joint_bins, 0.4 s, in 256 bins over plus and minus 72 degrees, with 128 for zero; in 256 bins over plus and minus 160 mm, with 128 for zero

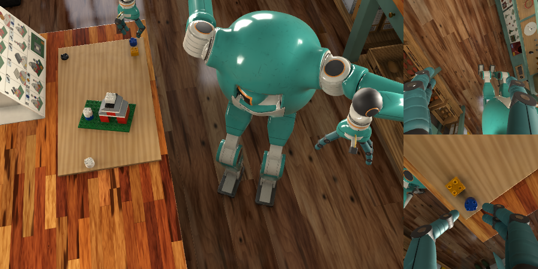R joints -53 20 91 121 92 -105 52, -77 -576 877, -1 -4 -100, -15 -99 4, 42, tips 0 -30 146, 12 29 147, -12 29 147. L joints 105 95 -33 121 -58 115 -27, 371 296 1032, 1 0 -100, 0 -100 0, 126, tips 0 75 145, 12 -74 147, -12 -74 147. Torso joints 349. Base. Camera 1152 112 2158, -53 -17 -83, -29 96 -1

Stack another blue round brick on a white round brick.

131 127 123 129 123 131 127 84 128 128 128 128 128 128 128 128 128 128 128 128 128 128 128 128 255 128 128 128 128 128 128 128 128 128 128 128 128 128
